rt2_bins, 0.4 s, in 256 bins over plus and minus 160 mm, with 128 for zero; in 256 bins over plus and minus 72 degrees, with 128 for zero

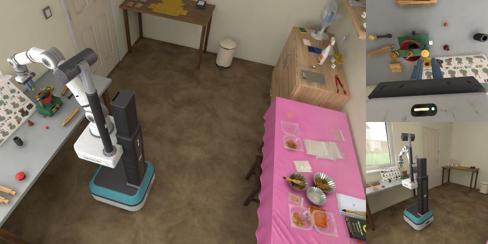R 598 -70 286, -1 0 -100, 0 100 0, 20. Base. Camera -667 831 1441, 12 -63 -77, -96 -27 7

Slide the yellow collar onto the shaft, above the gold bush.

0 133 81 119 128 128 128 254 128 128 128
